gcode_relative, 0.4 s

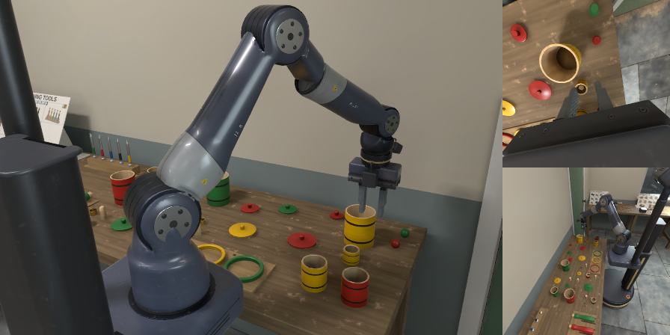R 503 -251 935, 0 1 -100, -1 -100 -1, 33. Base. Camera -416 -482 1432, 79 49 -38, 51 -86 -4

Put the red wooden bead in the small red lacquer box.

G91 G1 X60.1 Y-42.6 Z-2.6
